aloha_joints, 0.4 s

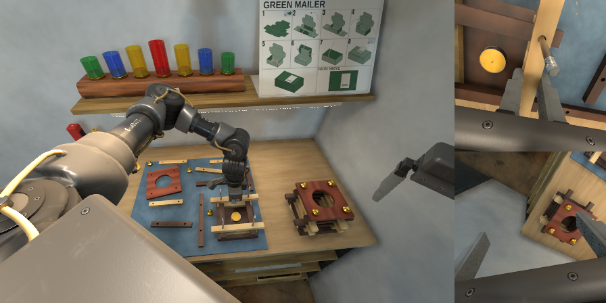R joints 147 20 -125 126 -49 36 -156, 404 -156 468, 0 0 -100, 19 98 0, 110. L joints 80 31 -112 103 -65 -14 107, 462 226 93, 0 0 -100, 80 60 0, 19. Torso joints 925. Base. Head 32 46. Camera 119 43 763, 59 37 -72, 53 -85 0
[1.397, 0.534, -1.961, 1.791, -1.130, -0.249, 1.875, 0.17, 2.558, 0.340, -2.188, 2.196, -0.850, 0.622, -2.722, 1.00, 0.925, 0.000, 0.000, 0.000, 0.555, 0.800]

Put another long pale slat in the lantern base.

[1.370, 0.526, -1.966, 1.759, -1.110, -0.261, 1.851, 0.31, 2.558, 0.340, -2.188, 2.196, -0.850, 0.622, -2.722, 1.00, 0.925, 0.000, 0.000, 0.000, 0.554, 0.800]
